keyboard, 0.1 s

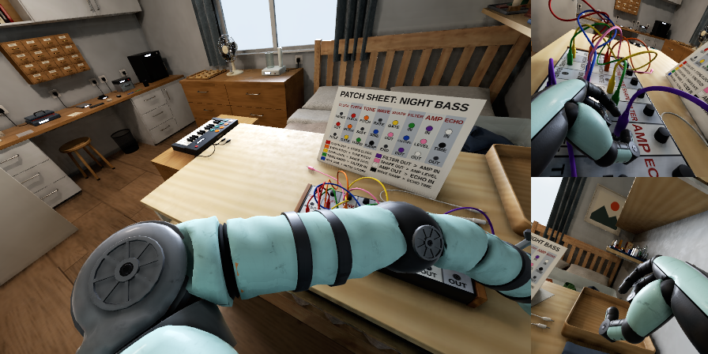R 502 233 28, 0 73 68, 60 -55 59, 13, tips 14 22 91, 14 57 91, 5 37 62. L 342 466 287, 24 50 83, 96 0 -28, 12, tips 14 -22 91, 15 -57 91, 5 -36 62. Base. Head 50 34. Camera 1330, -9 64 76, 99 14 0

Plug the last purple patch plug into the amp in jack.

L> x4 thumb 0 -4 1 index 0 5 0
